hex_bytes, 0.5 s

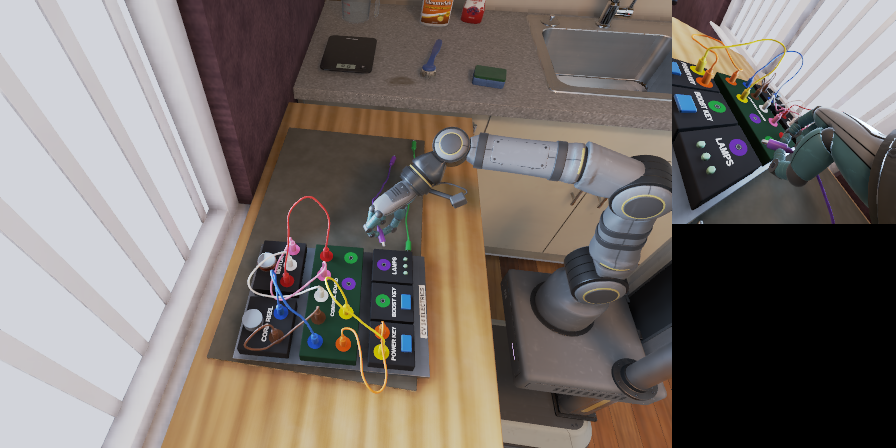R 79 634 460, -22 95 -23, -88 -29 -37, 2, tips 14 28 90, 16 47 92, 5 38 53. Base. Camera 1623, 0 79 61, 100 1 0

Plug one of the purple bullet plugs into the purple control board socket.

89392E81E77F5364C0FFF800800800800800800800800800800800800
